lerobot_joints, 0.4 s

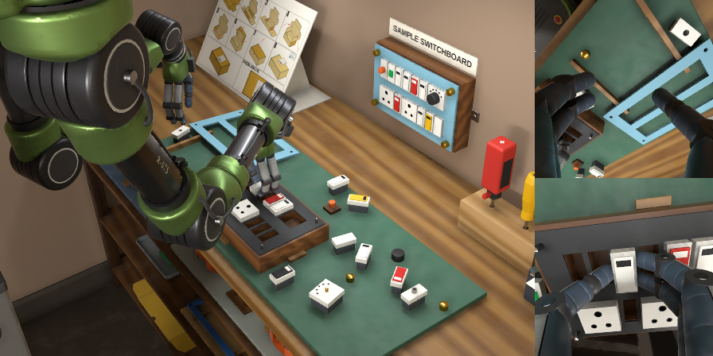R joints -34 21 75 32 -73 122, 510 139 77, 1 -1 -100, -1 -100 1, 19, tips 0 -18 145, 12 19 146, -12 19 146. L joints 19 -1 119 -15 -81 -158, 464 386 165, 0 -1 -100, 73 69 -1, 56, tips 0 37 146, 12 -36 147, -12 -36 147. Torso joints 739. Base. Camera -122 -948 1006, 41 69 -59, 84 -55 -6
{"right_j1.pos": -34.5, "right_j2.pos": 21.2, "right_j3.pos": 74.6, "right_j4.pos": 32.3, "right_j5.pos": -73.0, "right_j6.pos": 121.7, "right_grip.pos": 15, "right_thumb_x.pos": 0.0, "right_thumb_y.pos": -17.6, "right_thumb_z.pos": 144.9, "right_index_x.pos": 11.5, "right_index_y.pos": 18.7, "right_index_z.pos": 146.3, "right_middle_x.pos": -11.5, "right_middle_y.pos": 18.9, "right_middle_z.pos": 146.3, "left_j1.pos": 19.4, "left_j2.pos": -1.2, "left_j3.pos": 118.6, "left_j4.pos": -15.1, "left_j5.pos": -80.5, "left_j6.pos": -158.4, "left_grip.pos": 44, "left_thumb_x.pos": 0.0, "left_thumb_y.pos": 37.2, "left_thumb_z.pos": 145.6, "left_index_x.pos": 11.5, "left_index_y.pos": -35.6, "left_index_z.pos": 146.6, "left_middle_x.pos": -11.5, "left_middle_y.pos": -35.8, "left_middle_z.pos": 146.7, "t1.pos": 739.2, "forward.pos": 0.0, "left.pos": 0.0, "turn_left.pos": 0.0}

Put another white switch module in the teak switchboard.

{"right_j1.pos": -34.3, "right_j2.pos": 21.1, "right_j3.pos": 78.1, "right_j4.pos": 31.4, "right_j5.pos": -76.3, "right_j6.pos": 123.7, "right_grip.pos": 26, "right_thumb_x.pos": 0.0, "right_thumb_y.pos": -25.9, "right_thumb_z.pos": 144.9, "right_index_x.pos": 11.5, "right_index_y.pos": 23.9, "right_index_z.pos": 146.3, "right_middle_x.pos": -11.5, "right_middle_y.pos": 24.0, "right_middle_z.pos": 146.3, "left_j1.pos": 19.4, "left_j2.pos": -1.2, "left_j3.pos": 118.8, "left_j4.pos": -15.1, "left_j5.pos": -80.6, "left_j6.pos": -158.5, "left_grip.pos": 44, "left_thumb_x.pos": 0.0, "left_thumb_y.pos": 37.1, "left_thumb_z.pos": 145.6, "left_index_x.pos": 11.5, "left_index_y.pos": -36.4, "left_index_z.pos": 146.7, "left_middle_x.pos": -11.5, "left_middle_y.pos": -36.2, "left_middle_z.pos": 146.8, "t1.pos": 739.1, "forward.pos": 0.0, "left.pos": 0.1, "turn_left.pos": 0.0}
